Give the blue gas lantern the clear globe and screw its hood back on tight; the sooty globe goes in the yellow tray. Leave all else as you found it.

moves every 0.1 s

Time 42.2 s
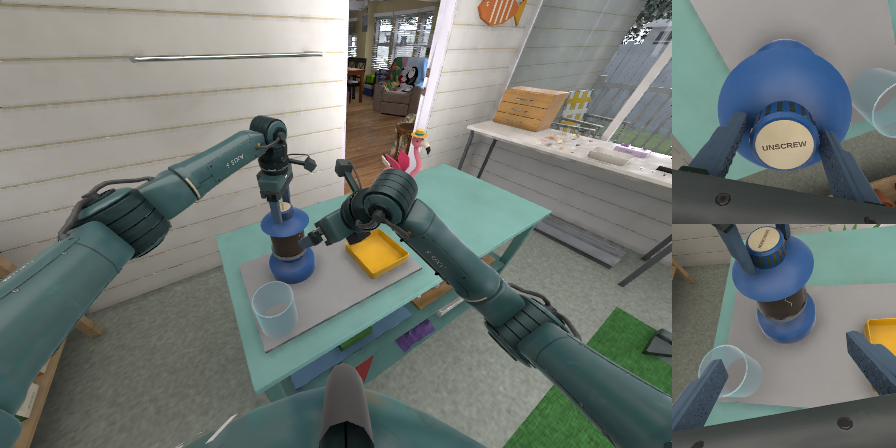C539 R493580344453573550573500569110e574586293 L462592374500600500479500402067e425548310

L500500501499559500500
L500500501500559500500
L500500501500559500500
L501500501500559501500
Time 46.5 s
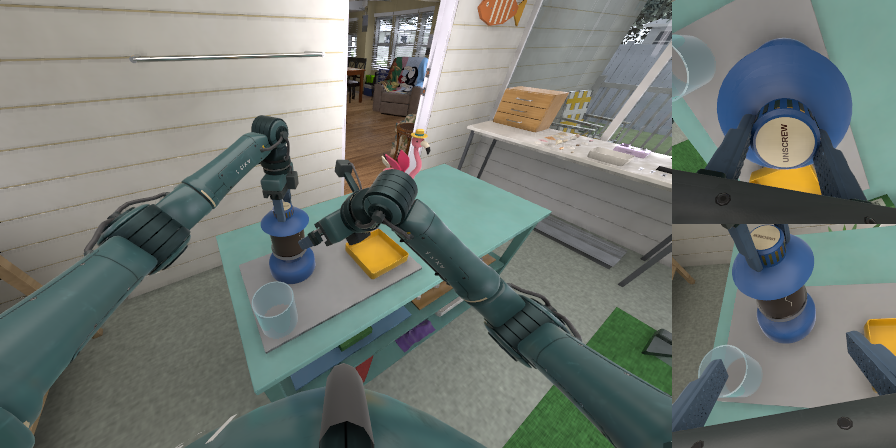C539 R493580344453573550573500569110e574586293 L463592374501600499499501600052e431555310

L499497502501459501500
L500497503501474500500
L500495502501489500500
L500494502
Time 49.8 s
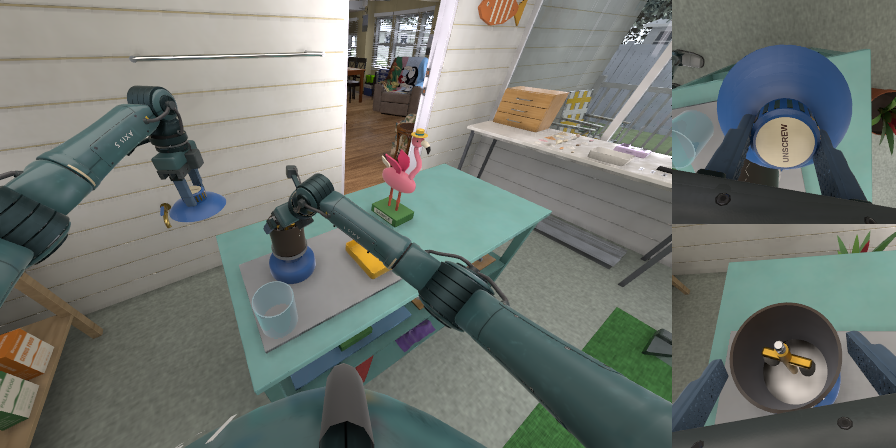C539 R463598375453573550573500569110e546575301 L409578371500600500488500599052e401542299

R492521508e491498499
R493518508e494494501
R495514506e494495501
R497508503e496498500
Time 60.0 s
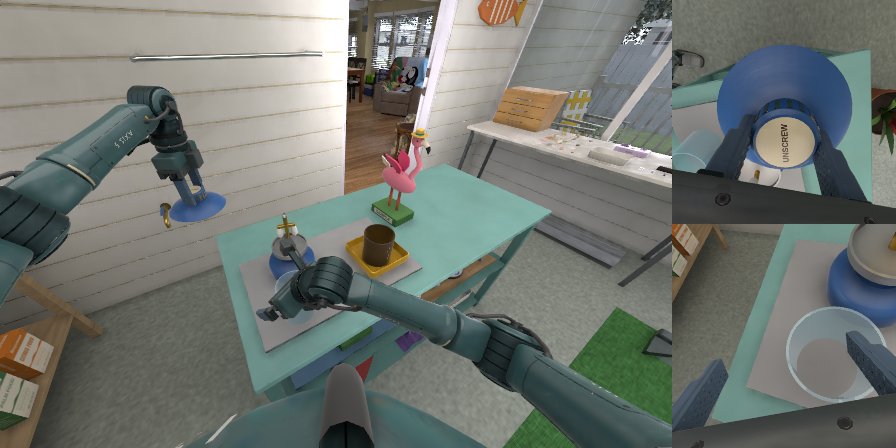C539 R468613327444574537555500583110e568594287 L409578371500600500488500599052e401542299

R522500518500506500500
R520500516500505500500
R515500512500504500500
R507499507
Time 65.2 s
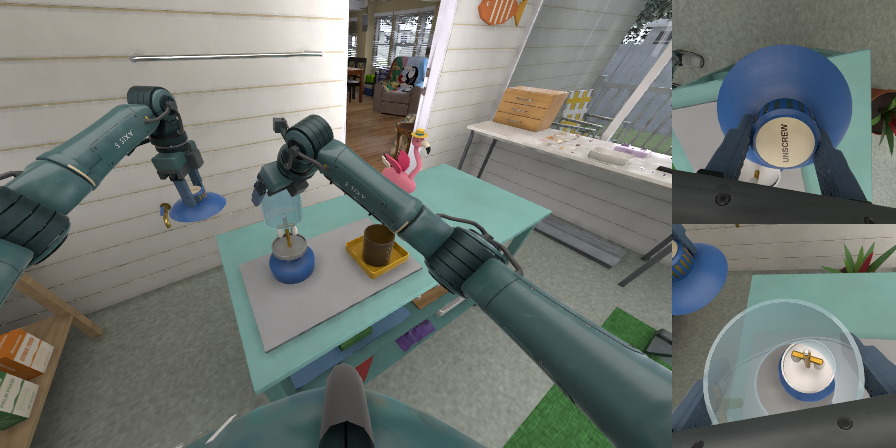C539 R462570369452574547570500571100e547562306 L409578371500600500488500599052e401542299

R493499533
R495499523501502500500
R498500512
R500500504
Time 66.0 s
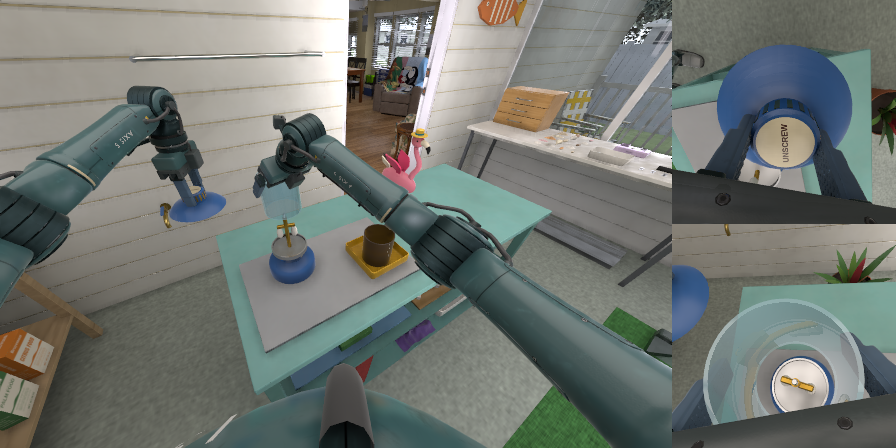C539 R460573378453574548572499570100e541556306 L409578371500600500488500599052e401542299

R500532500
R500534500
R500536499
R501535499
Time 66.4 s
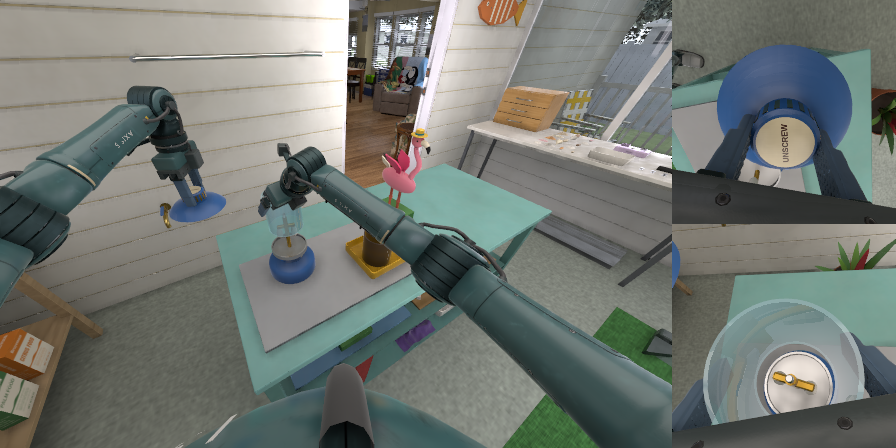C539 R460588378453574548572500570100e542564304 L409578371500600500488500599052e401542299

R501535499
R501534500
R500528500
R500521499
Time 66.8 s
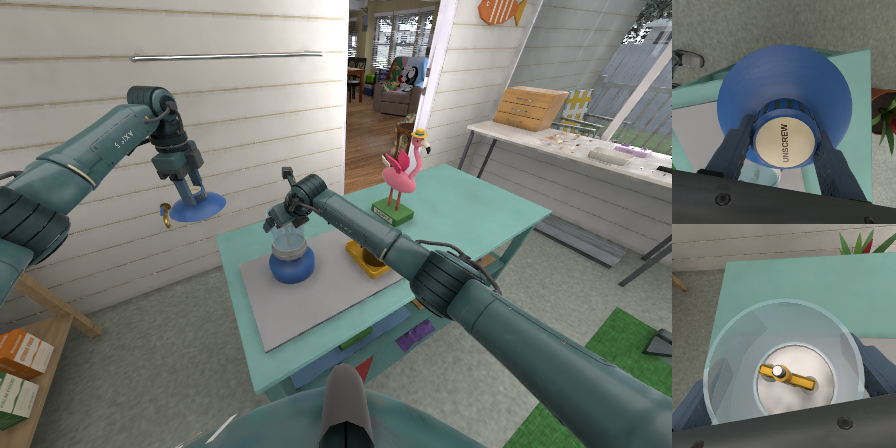C539 R460601378454574548572499570100e542570302 L409578371500600500488500599052e401542299

R500511499
hold
hold
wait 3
R500498500
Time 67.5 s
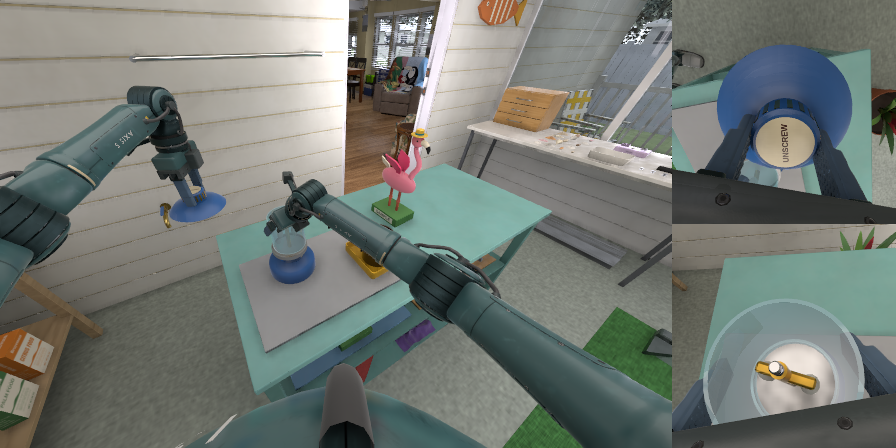C539 R460603378454574548572499570100e542571302 L409578371500600500488500599052e401542299

hold
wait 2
R500500499
R499502499
R499504499
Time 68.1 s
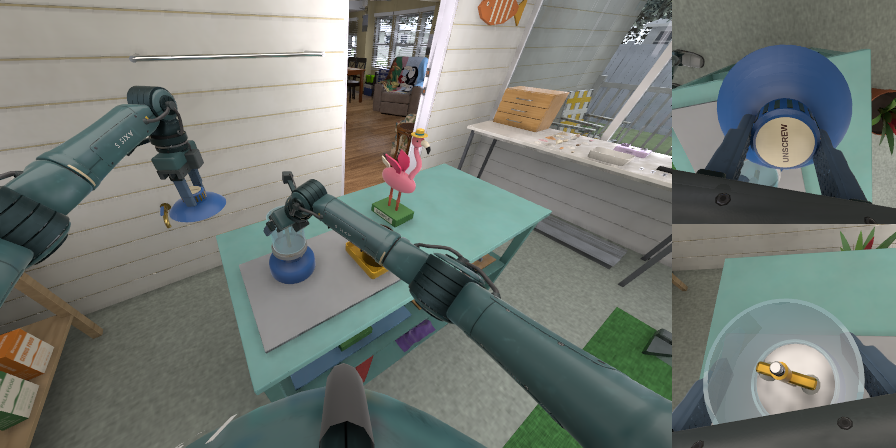C539 R460603378453574548572500570100e542571302 L409578371500600500488500599052e401542299

R499505499
R500505499
R500505499
R500505500e502499501
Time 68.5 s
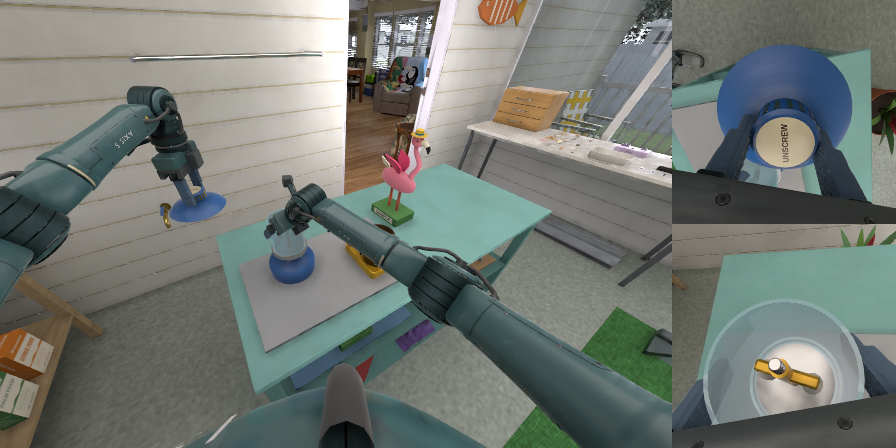C539 R460606378453574548572500570100e541572301 L409578371500600500488500599052e401542299

R500505500e502498501
R501504500
R501505499
R500499500
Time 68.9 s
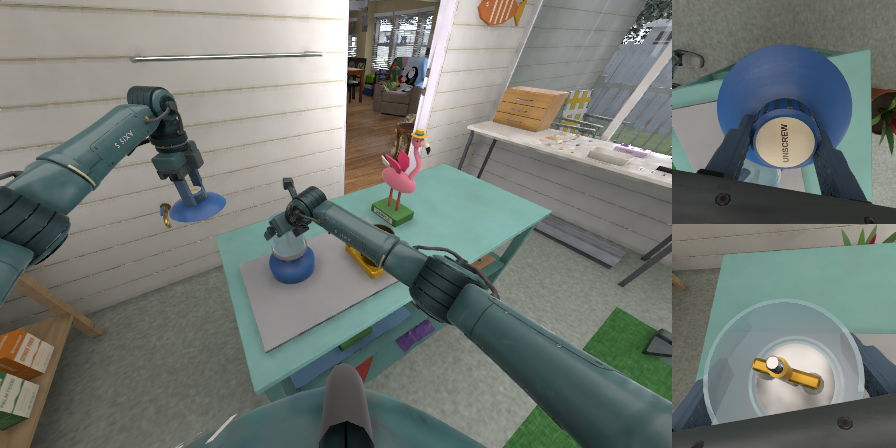C539 R460607378453574548572500570100e542572301 L409578371500600500488500599052e401542299

R500499500
hold
hold
hold
hold
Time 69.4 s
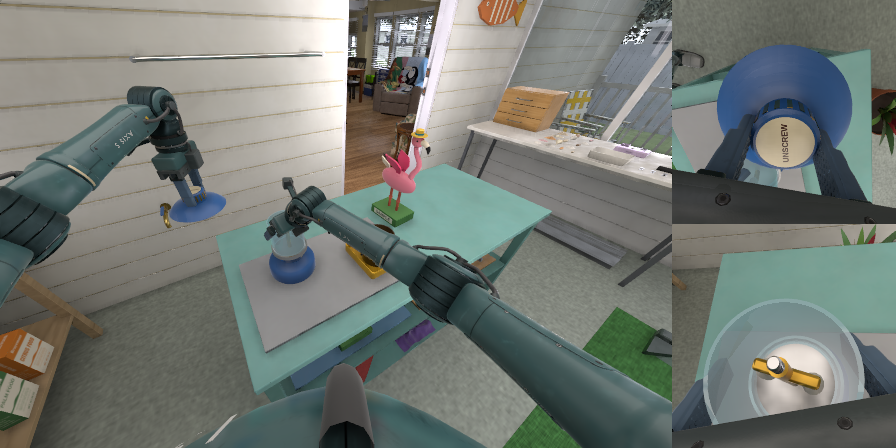C539 R460607378453574548572500570100e542571301 L409578371500600500488500599052e401542299

R500500500500500500510
hold
R501500500
L500499500
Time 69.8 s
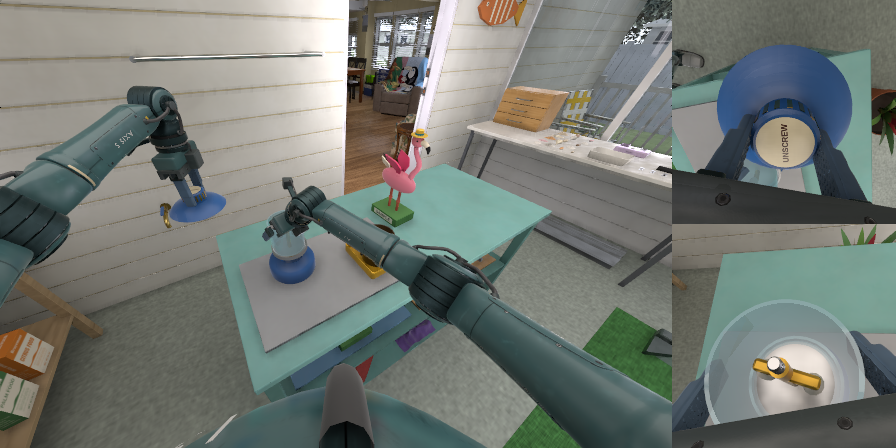C539 R460607378453574548572500570110e542571301 L409578371500600500488500599052e401542299

R501499499
R507493492
R514486485
R520481480
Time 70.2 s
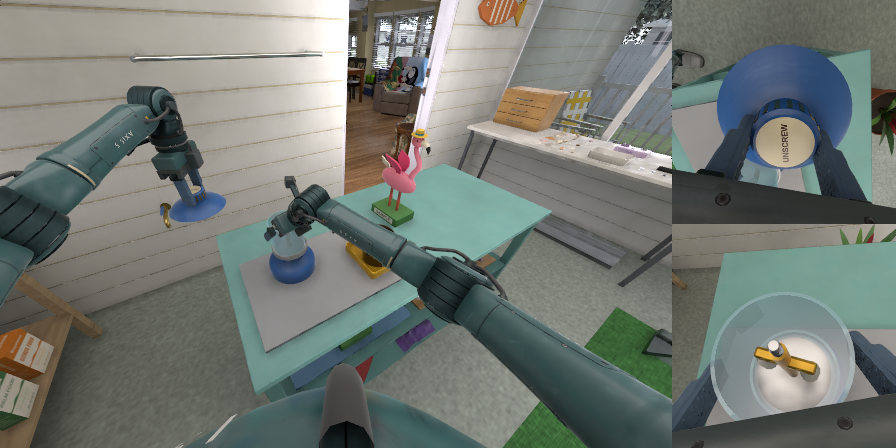C539 R463604375454574549572499570110e547573302 L409578371500600500488500599052e401542299

R521477476 L502499500
R524477473 L511500500500498500500
R527478471 L525500501500496500500
R532478468 L539500502500494500500
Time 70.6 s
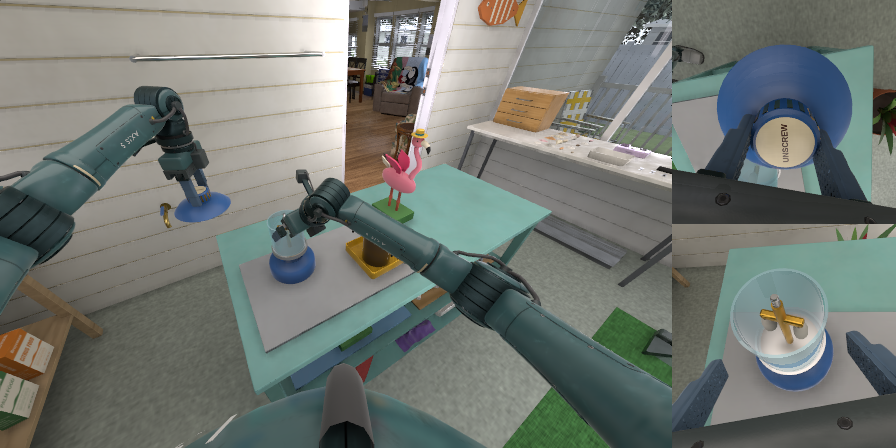C539 R473594364454574549572499569110e561575301 L413578372500600500485500599052e402542300

R535478464499500500500 L548500502500492500500
R536478462 L553500502500491500500
R536478462 L555500503500491500500
R535479465 L556501503500491500500
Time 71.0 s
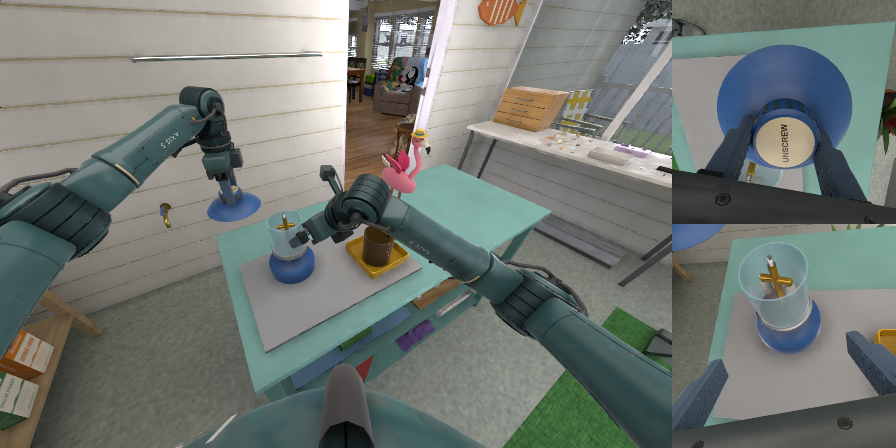C539 R488585349453574549572499569110e577577298 L435578373500600500473500596052e411544305

R532481467 L555501503501491500500
R525485473 L552500502501492500500
R518489481 L548501502500492500500
R510494490 L537508502500494500500
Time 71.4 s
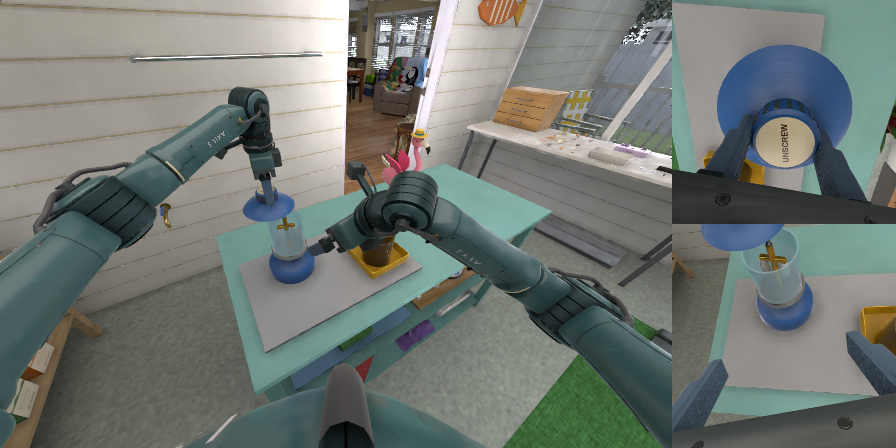C539 R499578338453574549572499569110e588576295 L457579374500600500461500592052e425543310

L523516502500496499500
L510520501
L503520500
L500513499
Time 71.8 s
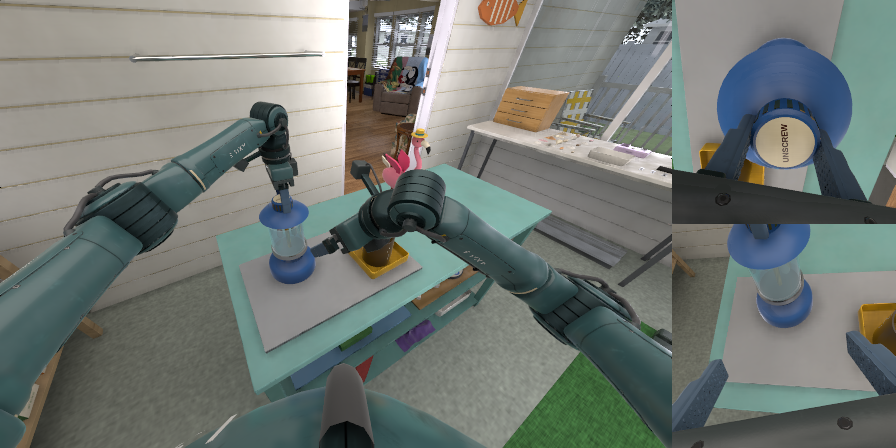C539 R500578337454574549572500569110e588575295 L464587375500600500458500591052e429547310

hold
hold
L500499500
L500500500
L500502499
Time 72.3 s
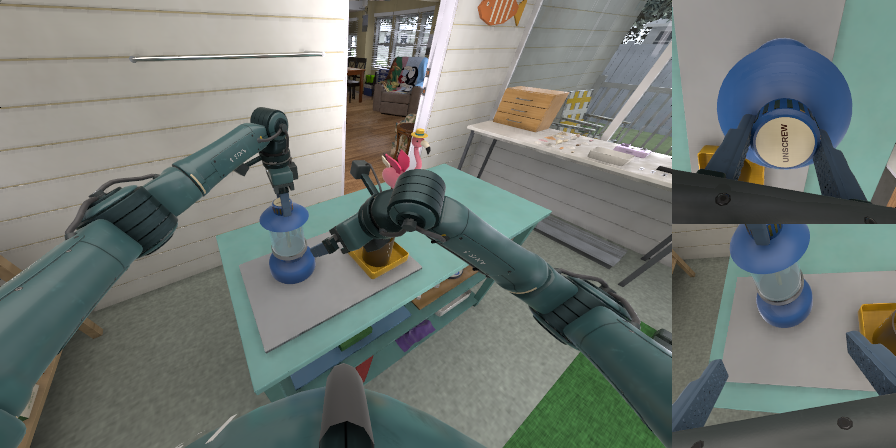C539 R500578337454574549572500569110e588575295 L463588375501600500458500591052e428548310

L499504499
L499504500
L500504500
L501504500
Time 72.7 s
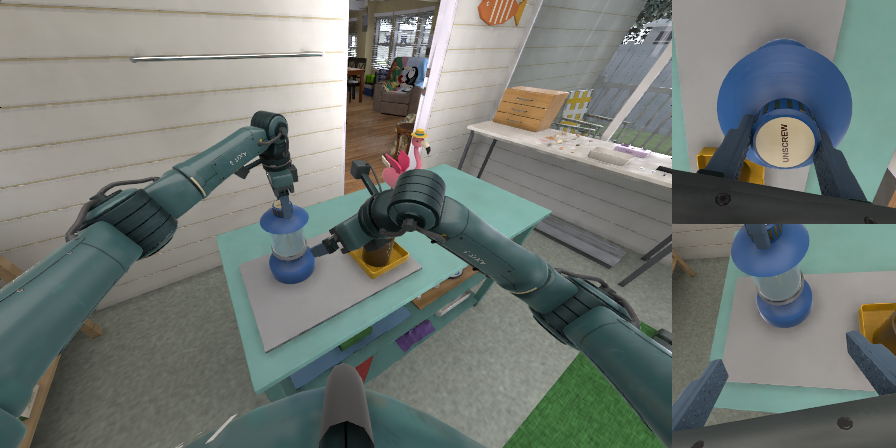C539 R500578337454574549572500569110e588575295 L463590375501600500458500591052e428549310

L500505500
L500505500
L500504500
L500503500
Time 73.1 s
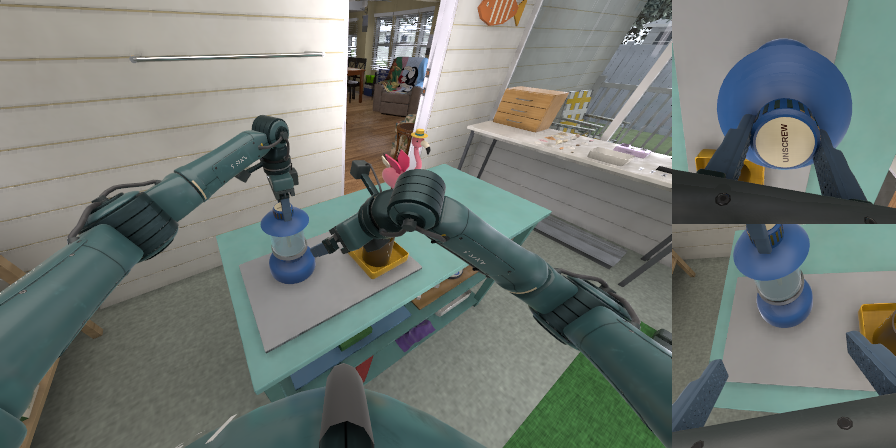C539 R500578337454574549572500569110e588575295 L463592375501600500458500591052e428550310

L500499500
hold
hold
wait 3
L500500500500514501500
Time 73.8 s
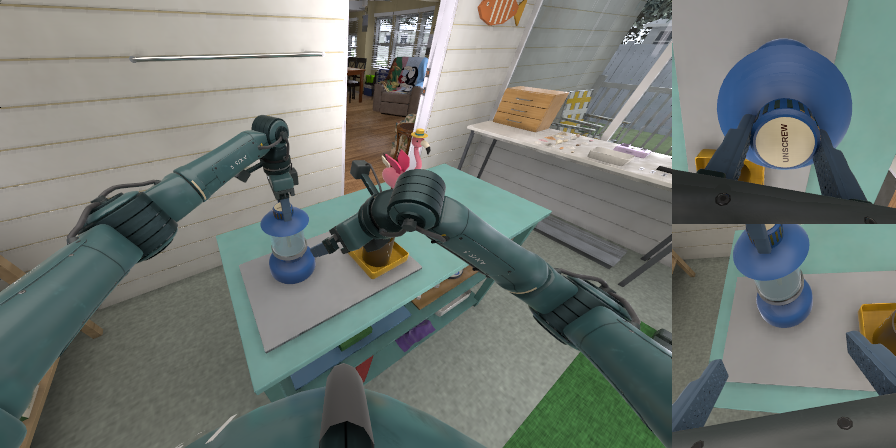C539 R500578337454574549572500569110e588575295 L463592375501600500458500591052e428550310

L500500500500529501500
L500500500500543502500
L500500500500552502500
L500500500500558501500
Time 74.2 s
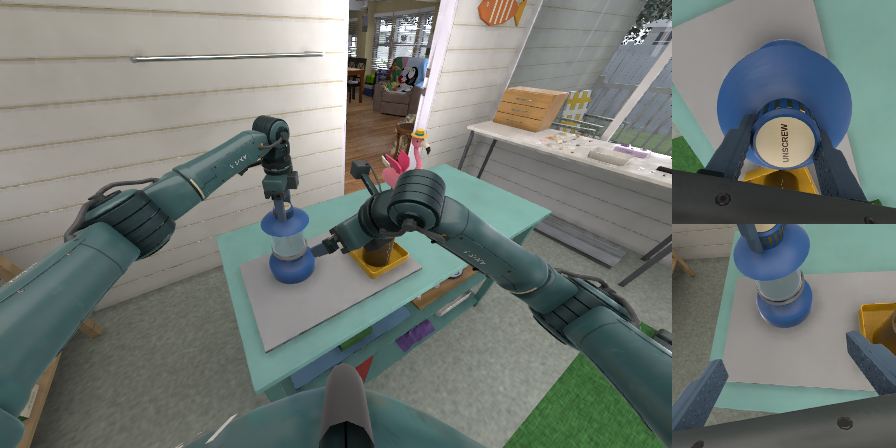C539 R500578337454574549572500569110e588575295 L463592374500600500514500599052e427549310

L500501500500559501500
L500501500500559501500
L500501500500559501500
L501501500500559501500
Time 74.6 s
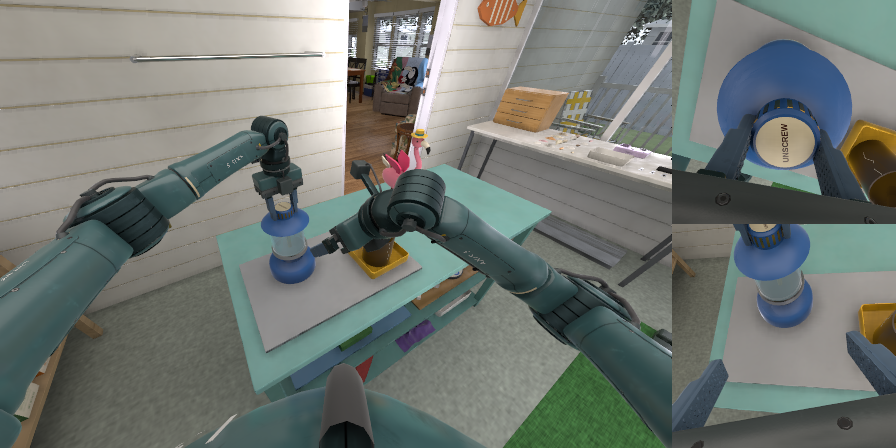C539 R500578337454574549572500569110e588575295 L463592374501600500584499554052e425547310

L501501500500559501500
L501501500500559501500
L501501500500559501500
L501501500500559501500
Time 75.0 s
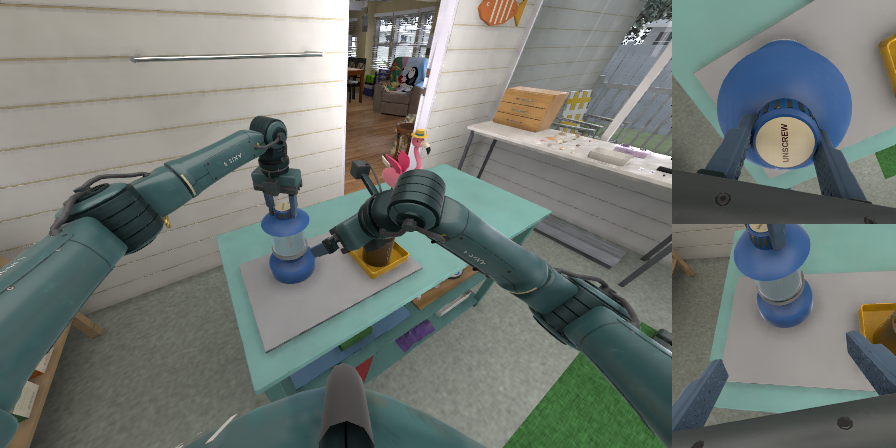C539 R500578337454574549572500569110e588575295 L463592373501600500596499472052e424546310

L501501500500559500500
L501501500500559500500
L501501500500559501500
L502501500500559501500
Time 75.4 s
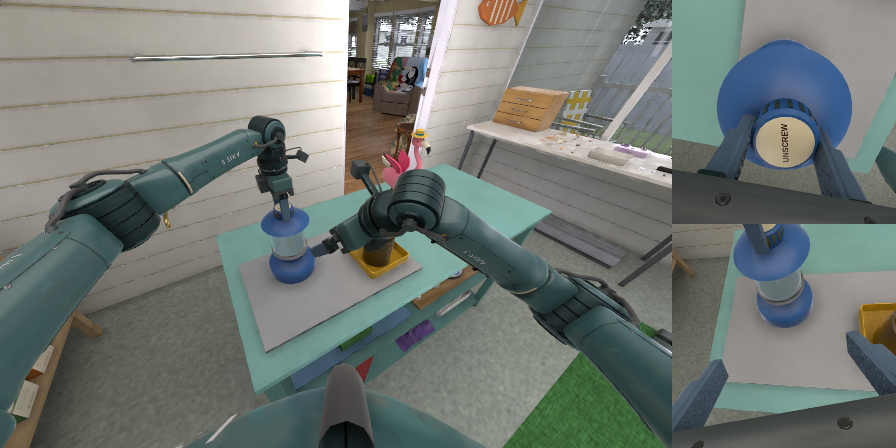C539 R500578337454574549572500569110e588575295 L462592374501600500542499409052e424544309

L502501500500560501500
L502501500500560501500
L502501500499559501500
L502501500499559501500
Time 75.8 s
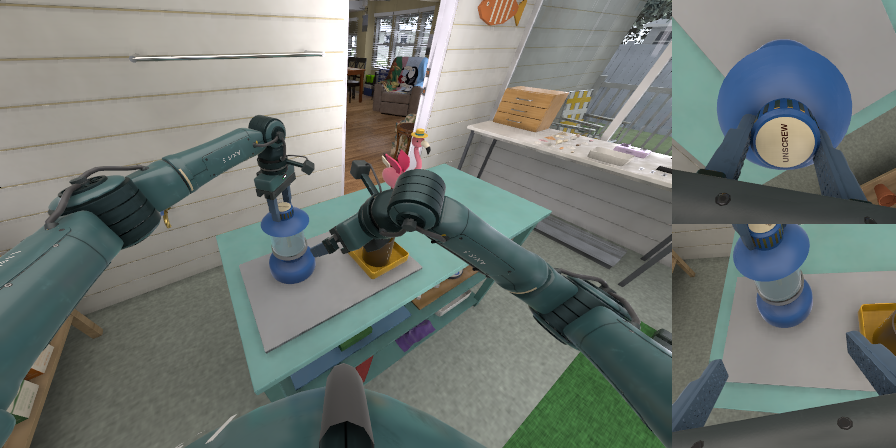C539 R500578337454574549572500569110e588575295 L462592374501600499459500409052e425543310

L502501500499559501500
L502501499500559501500
L502501499500557501500
L501501499500547501500
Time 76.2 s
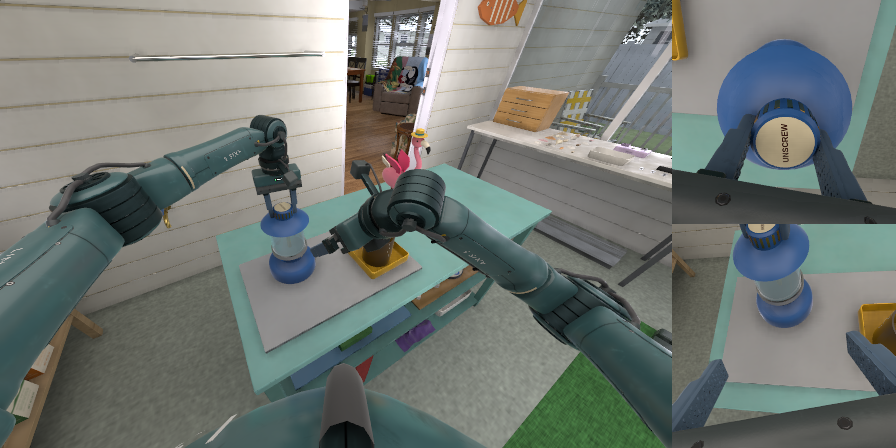C539 R500578337454574549572500569110e588575295 L462592375500600500404500470052e425542310

L501501499500534501515
L501501498500519501500
L500500499500504501500
L499500500500487500500
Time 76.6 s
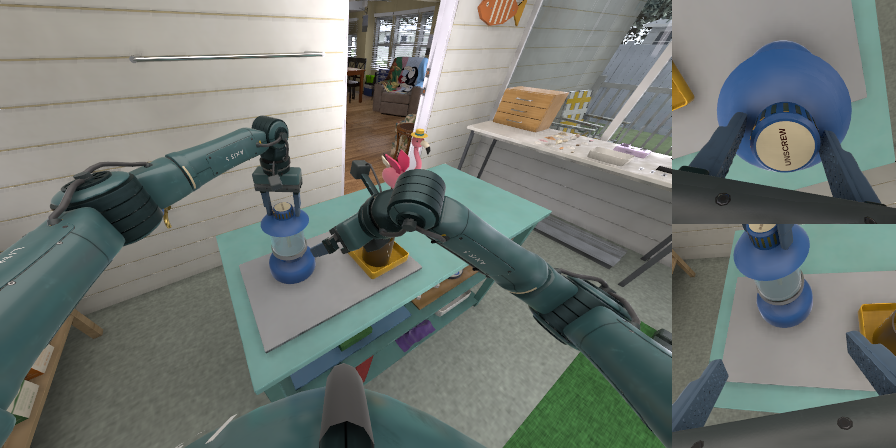C539 R500578337454574549572500569110e588575295 L462592375500600499400500501067e425542310

L499500500500472500500
L499500499500458500500
L499500499501449500500e498506499
L500500499501445500500
